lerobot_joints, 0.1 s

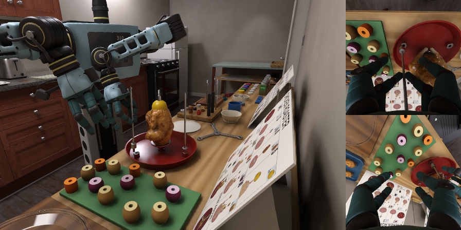R joints 81 76 -76 116 96 -74 -107, 464 -258 1014, 21 31 -93, -83 56 -1, 52, tips 18 -34 131, 19 34 131, -19 34 131, -19 -34 131. L joints 102 -13 -106 96 79 -84 36, 367 -115 944, 39 11 -91, -27 96 0, 61, tips 18 38 131, 19 -39 131, -19 -8 130, -19 10 131. Torso joints 710. Base. Camera 929 -463 1197, -66 67 -34, 71 70 -2
{"right_j1.pos": 81.1, "right_j2.pos": 76.0, "right_j3.pos": -76.3, "right_j4.pos": 116.0, "right_j5.pos": 96.2, "right_j6.pos": -74.2, "right_j7.pos": -106.9, "right_grip.pos": 46, "right_thumb_x.pos": 18.4, "right_thumb_y.pos": -34.0, "right_thumb_z.pos": 131.2, "right_index_x.pos": 18.6, "right_index_y.pos": 33.8, "right_index_z.pos": 130.9, "right_middle_x.pos": -18.6, "right_middle_y.pos": 34.0, "right_middle_z.pos": 130.8, "right_ring_x.pos": -18.6, "right_ring_y.pos": -34.3, "right_ring_z.pos": 131.1, "left_j1.pos": 101.8, "left_j2.pos": -13.2, "left_j3.pos": -106.2, "left_j4.pos": 95.6, "left_j5.pos": 79.4, "left_j6.pos": -83.8, "left_j7.pos": 36.1, "left_grip.pos": 54, "left_thumb_x.pos": 18.3, "left_thumb_y.pos": 38.4, "left_thumb_z.pos": 131.0, "left_index_x.pos": 18.6, "left_index_y.pos": -38.6, "left_index_z.pos": 131.5, "left_middle_x.pos": -18.6, "left_middle_y.pos": -7.7, "left_middle_z.pos": 129.6, "left_ring_x.pos": -18.6, "left_ring_y.pos": 10.5, "left_ring_z.pos": 130.7, "t1.pos": 709.6, "forward.pos": 0.0, "left.pos": 0.0, "turn_left.pos": 0.0}

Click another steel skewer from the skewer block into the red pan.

{"right_j1.pos": 81.1, "right_j2.pos": 76.0, "right_j3.pos": -76.3, "right_j4.pos": 116.0, "right_j5.pos": 96.2, "right_j6.pos": -74.2, "right_j7.pos": -106.9, "right_grip.pos": 46, "right_thumb_x.pos": 18.4, "right_thumb_y.pos": -34.7, "right_thumb_z.pos": 131.3, "right_index_x.pos": 18.6, "right_index_y.pos": 33.4, "right_index_z.pos": 130.4, "right_middle_x.pos": -18.6, "right_middle_y.pos": 33.7, "right_middle_z.pos": 130.8, "right_ring_x.pos": -18.6, "right_ring_y.pos": -33.9, "right_ring_z.pos": 131.1, "left_j1.pos": 101.8, "left_j2.pos": -13.2, "left_j3.pos": -106.2, "left_j4.pos": 95.6, "left_j5.pos": 79.5, "left_j6.pos": -83.8, "left_j7.pos": 36.1, "left_grip.pos": 54, "left_thumb_x.pos": 18.3, "left_thumb_y.pos": 38.0, "left_thumb_z.pos": 130.8, "left_index_x.pos": 18.6, "left_index_y.pos": -38.9, "left_index_z.pos": 131.5, "left_middle_x.pos": -18.6, "left_middle_y.pos": -2.0, "left_middle_z.pos": 127.0, "left_ring_x.pos": -18.6, "left_ring_y.pos": 5.1, "left_ring_z.pos": 128.8, "t1.pos": 709.6, "forward.pos": 0.0, "left.pos": 0.0, "turn_left.pos": 0.0}
